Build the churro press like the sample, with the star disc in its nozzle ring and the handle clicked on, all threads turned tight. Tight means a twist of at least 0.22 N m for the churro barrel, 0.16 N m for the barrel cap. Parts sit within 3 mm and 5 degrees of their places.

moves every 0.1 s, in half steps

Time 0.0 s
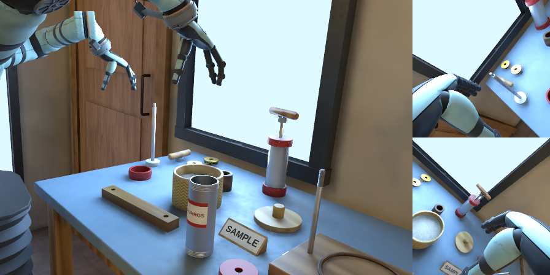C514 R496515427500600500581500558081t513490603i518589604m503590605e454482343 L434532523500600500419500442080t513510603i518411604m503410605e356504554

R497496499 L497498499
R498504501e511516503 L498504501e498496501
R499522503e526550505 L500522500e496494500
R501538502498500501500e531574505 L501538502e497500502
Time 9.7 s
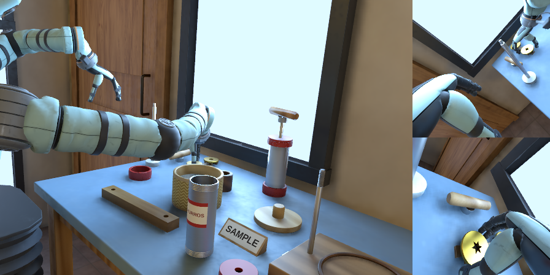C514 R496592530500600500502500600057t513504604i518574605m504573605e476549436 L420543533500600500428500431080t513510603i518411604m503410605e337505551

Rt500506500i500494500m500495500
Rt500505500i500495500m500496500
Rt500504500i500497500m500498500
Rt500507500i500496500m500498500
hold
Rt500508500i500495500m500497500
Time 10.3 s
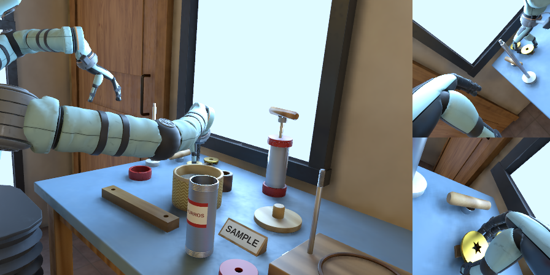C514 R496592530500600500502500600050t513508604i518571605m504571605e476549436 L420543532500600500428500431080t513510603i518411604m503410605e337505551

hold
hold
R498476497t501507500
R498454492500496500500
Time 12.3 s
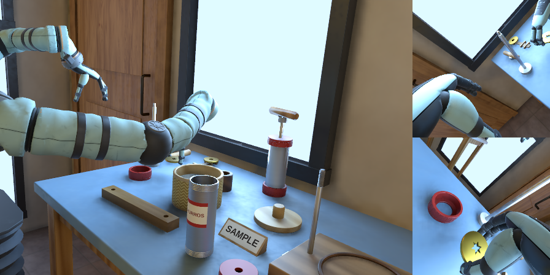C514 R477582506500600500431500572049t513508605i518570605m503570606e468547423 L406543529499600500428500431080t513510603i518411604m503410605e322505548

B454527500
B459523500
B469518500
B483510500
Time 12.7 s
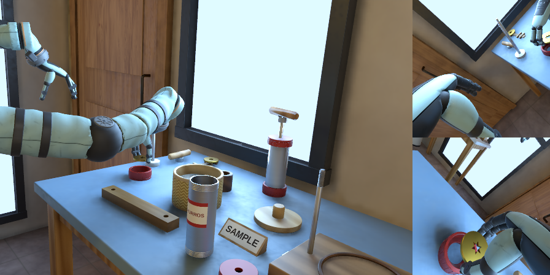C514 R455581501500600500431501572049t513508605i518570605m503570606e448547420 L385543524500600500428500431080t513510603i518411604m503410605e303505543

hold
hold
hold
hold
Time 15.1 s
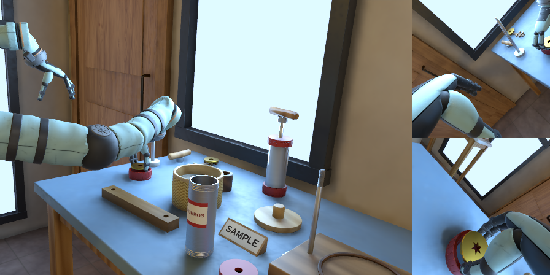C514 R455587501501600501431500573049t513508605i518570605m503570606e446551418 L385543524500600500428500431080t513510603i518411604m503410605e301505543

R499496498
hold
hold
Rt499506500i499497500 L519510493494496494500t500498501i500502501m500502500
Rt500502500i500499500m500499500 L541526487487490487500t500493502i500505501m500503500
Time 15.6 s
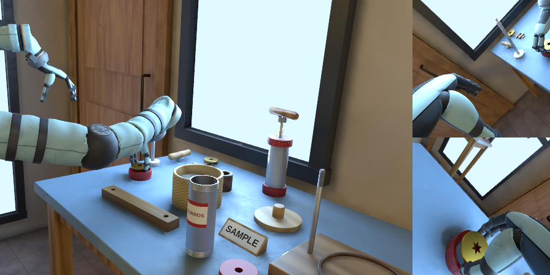C514 R455587501501600501431500572050t513508605i518570605m503570606e446550418 L388545523503600497429500429080t513509604i518412605m503411605e303506543

Rt500499500i500501500m500501500 L566542481480484479500t500498501i500502501m500502500
Rt500499500i500501500m500502500 L582554478475480471500
Rt500498500i500502500m500502500 L592560474473478463500
R498492497t500497500i500503500m500503500 L596562474469478458500t500501500
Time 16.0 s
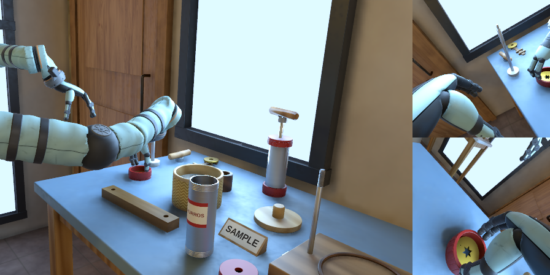C514 R455587501501600501431500573053t513506605i518572605m503572606e446550419 L407557518526594480441500419080t513508604i518413605m503413605e314516544

R499472494499502498500t500492500i500508500m500508500 L595564472471480457500
R502450487500506500500i500508500m500508500 L595566472474482457500
R517444455500518500500 L594566470478486460500
R534448421500532500500 L592566467481488462500
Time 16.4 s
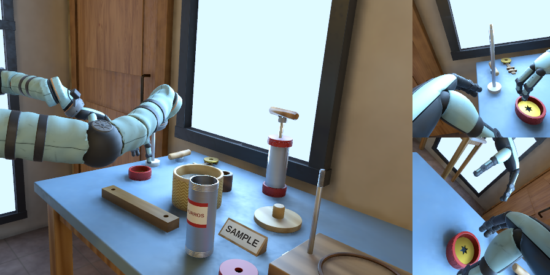C514 R458578495502600500439501579069t513499605i518580605m503580606e449547413 L430572512555578469451499413080t513508604i518413605m503413605e327535542

R543452398501540502500t500499500 L587564466485490467500
R546454392501540502500 L576560467487494475500
R546456392498540501500 L554544477492496484500
R547460394498540501500 L532528487496496490500
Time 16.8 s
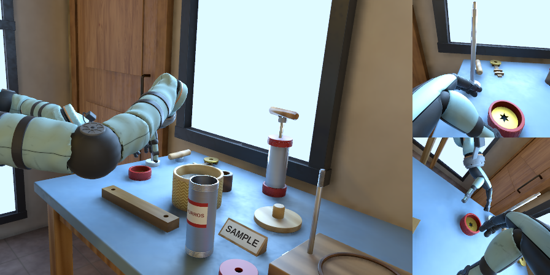C514 R469568472501600501465500594070t513498605i518581605m503580606e454542387 L445583506567566465455500411080t513508604i518413605m503413605e337552534

R547460394498538501500 L515512493499496494500
R547460394498536501500 Le507502496
R549462393500534500500
R549464393500532500500
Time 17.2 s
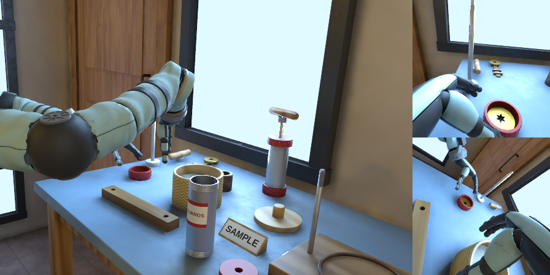C514 R480561448501600501492499600070t513498605i518581605m503580606e451534364 L446584505569564466456500410080t513508604i518413605m503413605e339554533

R549464393498530501500
R549464393498528501500
R550466394498528501500e465450446
R548468395500526500500
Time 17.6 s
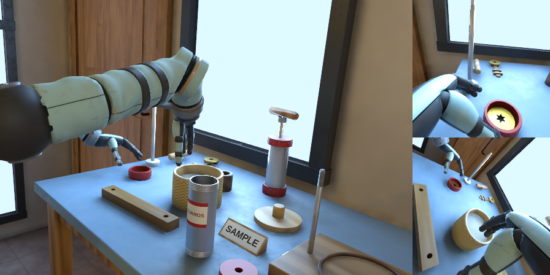C514 R492554425500600501514499599070t513498605i518581605m503580606e443524349 L446584505569564466456500410080t513508604i518413605m503413605e339554532

R548474398500522500500
R543482406498520501500
R533492428498516501500
R522500451499510498500
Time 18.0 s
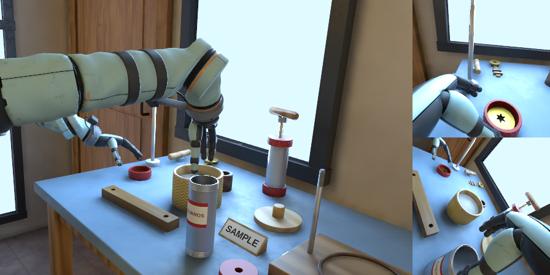C514 R501551407500600501527499596070t513498605i518581605m503580606e437516343 L446584505569564466456500410080t513508604i518413605m503413605e339554532

R509500476
R498498492
hold
hold
hold
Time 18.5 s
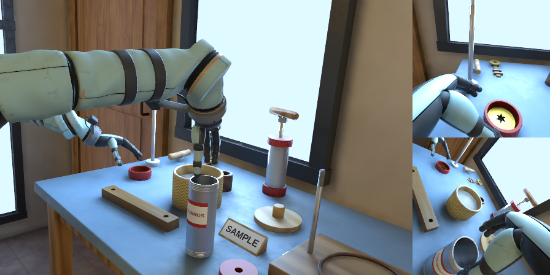C514 R502552405500600500528499596070t513498605i518581605m503580606e436515342 L446584505569564466456500410080t513508604i518413605m503413605e339554532

hold
L496494500
R494496501
L496494500
hold
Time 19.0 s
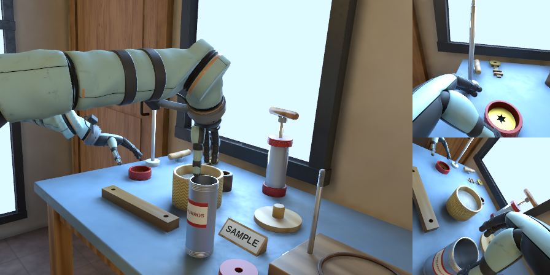C514 R502552405500600500528500596070t513498605i518581605m503580606e436515342 L446584506569564466456500410080t513508604i518413605m503413605e339553533

hold
hold
R497518499 L515516491
R499538498498502501500 L532534483
R499544498 L537536480
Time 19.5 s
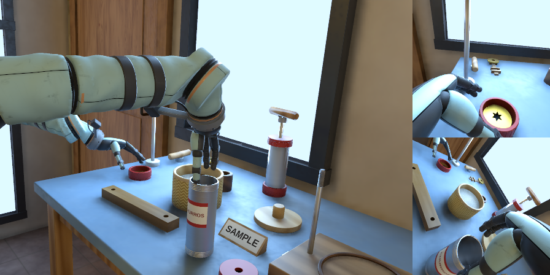C514 R502556405500600500528500596070t513498605i518581605m503580606e436516342 L450588504569564466456500410080t513508604i518413605m503413605e342556529

R497536499 L532528483
R496518500 L515514491
L501500497
hold
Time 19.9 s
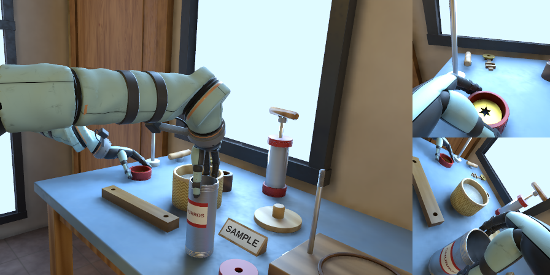C514 R502561405500600500529500596070t513498605i518581605m503580606e437516342 L455592501569564466456500410080t513508604i518413605m503413605e346558525

hold
Rt500502500i500497500m500498500 Lt500496500i500502500m500503500
Rt500504500i500495500m500496500 Lt500493500i500505500m500505500
Ri500495500m500496500 Lt500494500i500505500m500505500
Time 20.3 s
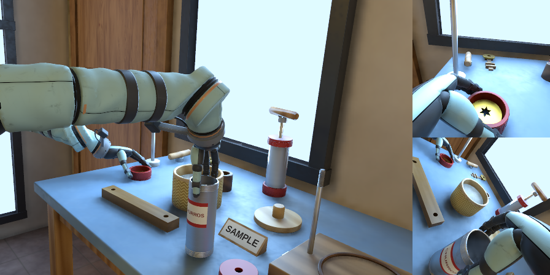C514 R502561405500600500529500596066t513500605i518578605m503579606e437516342 L454592501569564466456500410076t513504604i518416605m503415605e346558525

Rt500503500i500495500m500495500 Lt500494500i500505500m500505500
Rt500503500i500495500m500495500 Lt500494500i500505500m500505500
Rt500503500i500495500m500495500 Lt500494500i500505500m500505500
Rt500503500i500495500m500495500 Lt500497500i500502500m500505500
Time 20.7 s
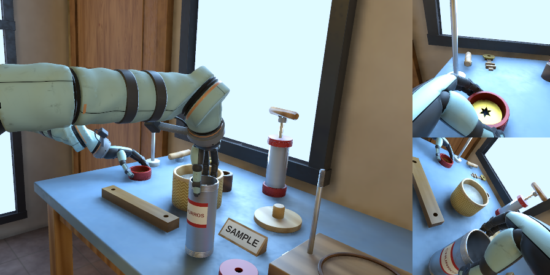C514 R502561405500600500529500596056t513504605i518572605m503573606e437516342 L454592501569564466456500410064t513498604i518422605m504421605e346558525

Rt500503500i500499500m500495500 Lt500495500i500502500m500501500
R496496498t500504500i500501500m500495500 Lt500487500i500507501m500503500
Rt500502500i500498500m500499500 Lt501479500i500512501m500505500
Rt500509500i500493500m500497499 Lt501478499i500513501m500507500
Rt500516499i500488499m500494498 Li499514500m500508500
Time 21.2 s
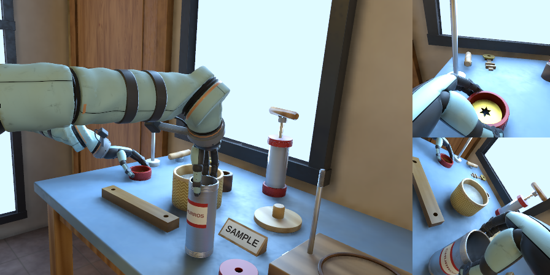C514 R502561405500600500529500596051t513506605i518570605m503570606e437516342 L454592501569564466456500410062t513496605i518422606m503421605e346558525

R497494499t501519498i499488498m500493498 Li499515500
R496476500t501520498i499487499m500492499
R492456502502498499500
R480450517502492499500i500487499
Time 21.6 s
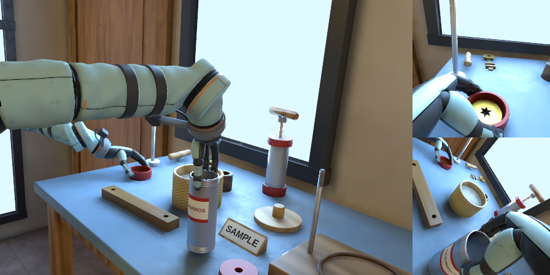C514 R502557405500600500528500596049t513507605i518568606m503569605e436516342 L455592501569564466456500410061t513496605i518423606m503422605e346558525

R462454537503482501500i500487498
R444462565504474500500
R431470587504468500500
R427476599504464500500
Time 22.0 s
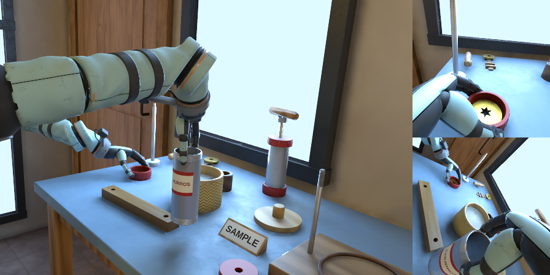C514 R491550418500600502510498599049t513506605i518568605m503568606e439518344 L454592501569564466456500410061t513496605i518423606m503422605e346558525

R430482604503460501500
R435484608503460501500
R439486610504460500500
R442488613504458500500e542532603
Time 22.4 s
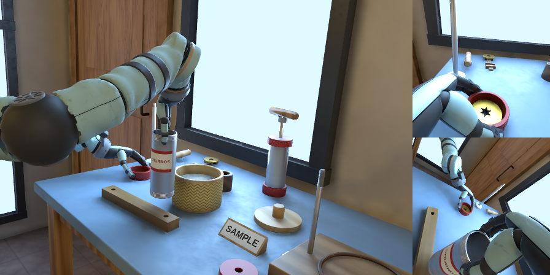C514 R477547442499600504480496598049t513506605i518568605m503568606e449528359 L455592501569564466456500410061t513496605i518423606m503422605e346558525

R445490613504456502500e535524615
R451494615504456502500
R456496616504456500500
R460498618504456500500
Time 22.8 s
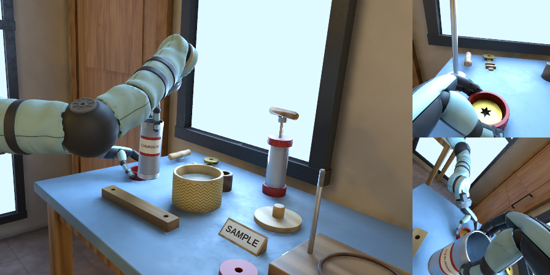C514 R467547467496600505448494585049t513506605i518568605m503568606e455532386 L454592501569564466456500410061t513496605i518423606m503422605e346559525

R464502618504456502500
R468508613504458502500
R474512603503464501500
R479514576503476501500
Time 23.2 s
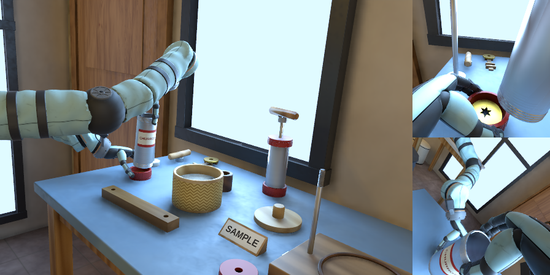C514 R460549493493600505424491565049t513506605i518568605m503568606e448530418 L454592502569564466456500410061t513496605i518423606m503422605e346558525

R483516548503486501500
R491508520
R497500502
R500496496502500499500
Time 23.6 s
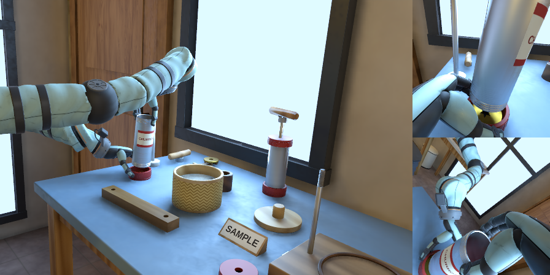C514 R458551500492600505420490560049t513506605i518568605m503568606e443529427 L454592502569564466456500410061t513496605i518423606m503422605e346559525

R498496497502500499500
R496496498
hold
hold
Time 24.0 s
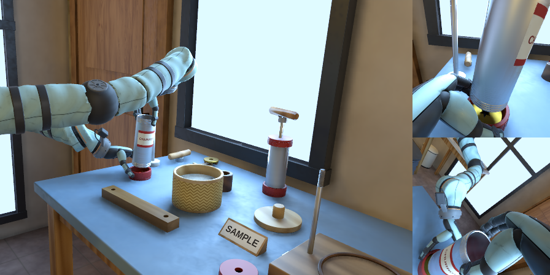C514 R459551500492600506420490559049t513506605i518568605m503568606e444529427 L454592501569564466456500410061t513496605i518423606m503422605e346559525

hold
R497496495
R496496493
hold
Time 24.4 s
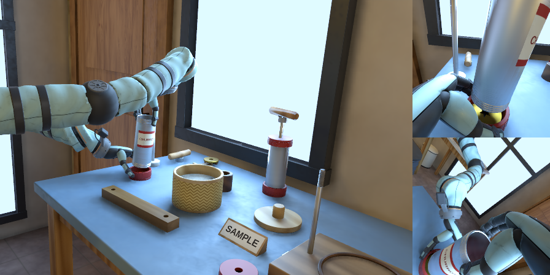C514 R459551499492600506420490560049t513506605i518568605m503568606e444529426 L454592501569564466456500410061t513496605i518423606m503422605e346559525

hold
hold
R490504499e495514508
R483510499
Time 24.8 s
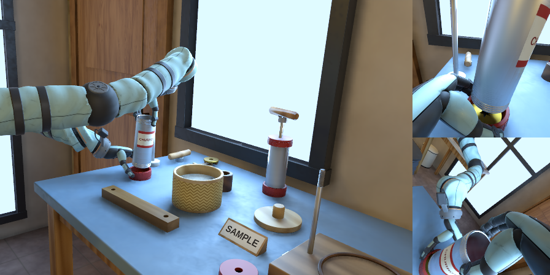C514 R458552499492600506420490560049t513506605i518568605m503568606e444531426 L454592501569564466456500410061t513496605i518423606m503422605e346559525

R487510498
R493506497
R498502497
R498500497
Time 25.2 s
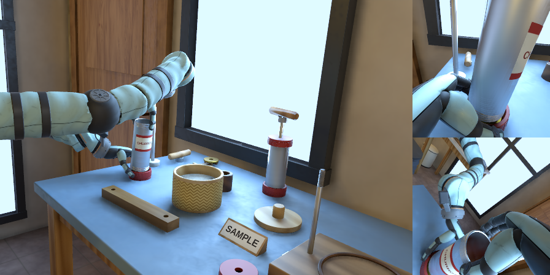C514 R457555499492600506420490560049t513506605i518568605m503568606e445533425 L454592501569564466456500410061t513497605i518423606m503422605e346559525

R496500498499500498500
R494500499497500495500
R489498502496500493500
R485498507495500491500
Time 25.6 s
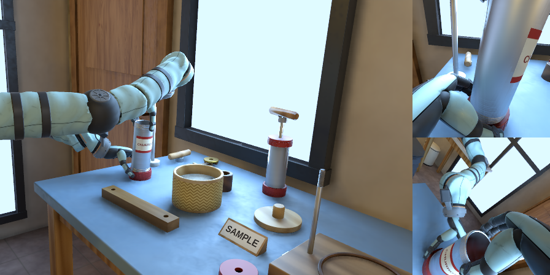C514 R457555499494600504420493560049t513506605i518568605m503568606e445533425 L454592501569564466456500410061t513497605i518423606m503422605e346559525

R484498508495500491500
R485500507495500491500
R488502503
R491500501498500497500
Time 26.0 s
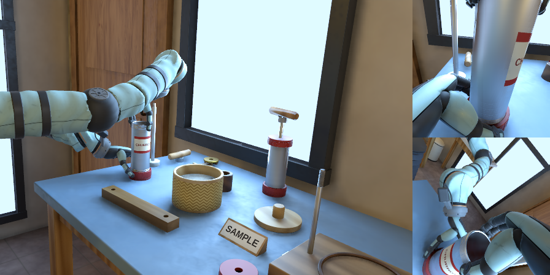C514 R455557501500600500420500560049t513506605i518568605m503568606e444533427 L454592501569564466456500410061t513497605i518423606m503422605e346559525

R494498499
hold
hold
R497498499500532500500
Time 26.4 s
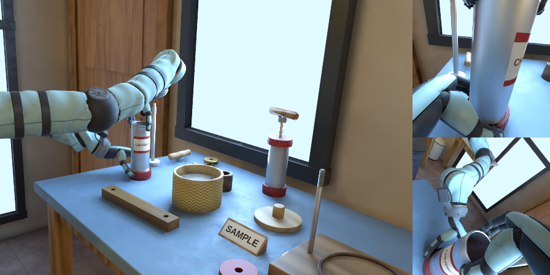C514 R454557501501600500420501560049t513506605i518568605m503568606e444533427 L454592501569564466456500410061t513497605i518423606m503422605e346559525

R497498499500568500500
R499500498500588500500
R497500499500598500500
R497498499500602500500
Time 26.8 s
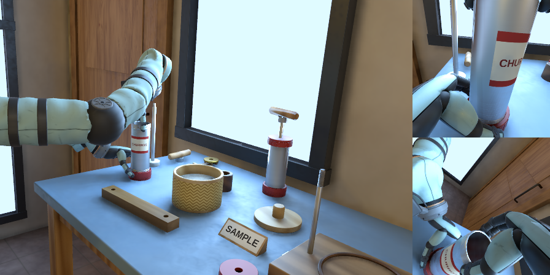C514 R454557501501600498469502595049t512506605i518568605m503568606e450536413 L454592501569564466456500410061t513497605i518423606m503422605e346559525

R498498501502604499500
R498500501502604499500
R500500500500604500500
R500500500500604500500
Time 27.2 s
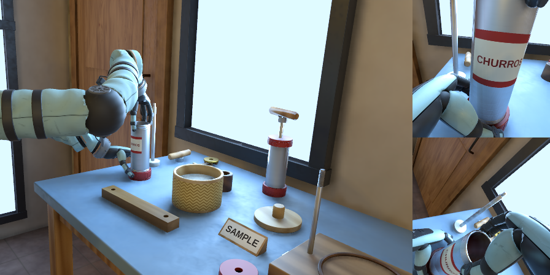C514 R455557502500600499545501589049t512507605i518568605m503569606e451529409 L454592501569564466456500410061t513497605i518423606m503422605e346559525

R500500500500604500500
R500500500499604498500
R499500498497604499500t503520497i498488498m501492498
R499500498497604499500
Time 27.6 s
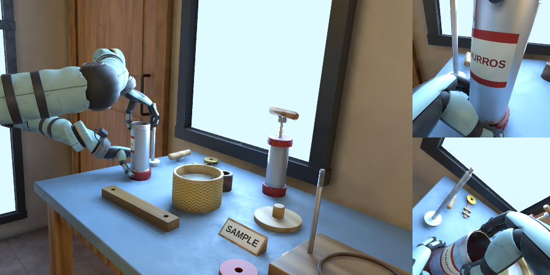C514 R455557502498600500595502531049t512507605i518568605m503569605e446518420 L454592501569564466456500410061t513497605i518423606m503422605e346559525

R499500498497604499500
R498498497499596498500
R498498497498582497500
R498496497499550498500
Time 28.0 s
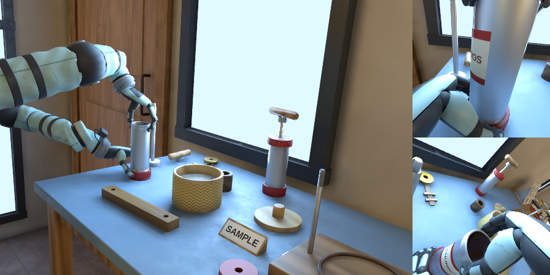C514 R456557501499600500593501462049t513507604i517568605m504569605e434510435 L454592501569564466456500410061t513497605i518423606m503422605e346559525

hold
hold
R498498497t501515499i500491499m500495499e494498509
R497498499498502501500t500505500i500497500m500498500e489498509
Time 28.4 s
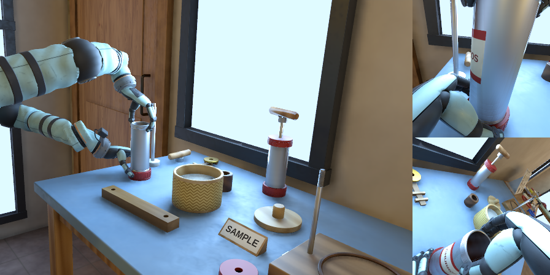C514 R456557501499600500589501455049t514507604i517568605m504569605e432509437 L454592501569564466456500410061t513497605i518423606m503422605e346559525

R497498499t500499500i500501500m500501500e492502510
R496498498500494500500t500499500m500501500e500500500
R496498498500468500500t500499500i500502500m500502500e518500480
R496498498500438500500t500498500i500502500m500502500
